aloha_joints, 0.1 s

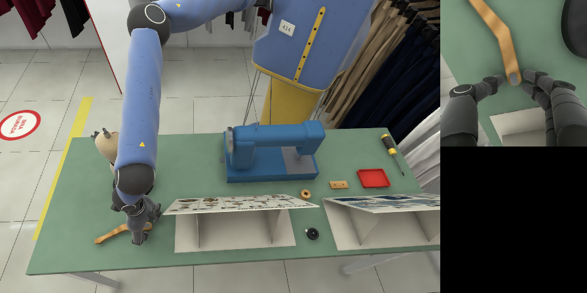R joints 99 9 -126 56 -65 26 -60, 997 -98 22, 0 0 -100, -94 -34 0, 36, tips 0 -30 177, 15 28 178, -15 29 178. Torso joints 628. Base. Camera 1094 238 904, -49 -30 -82, -55 83 3
[1.728, 0.159, -2.193, 0.978, -1.141, 0.449, -1.049, 0.24, 0.000, -0.030, 0.177, 0.015, 0.028, 0.178, -0.015, 0.029, 0.178, 0.628, 0.000, 0.000, 0.000]

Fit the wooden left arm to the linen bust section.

[1.729, 0.160, -2.191, 0.981, -1.141, 0.449, -1.048, 0.13, 0.000, -0.019, 0.177, 0.015, 0.023, 0.178, -0.015, 0.019, 0.178, 0.628, 0.000, 0.000, 0.000]
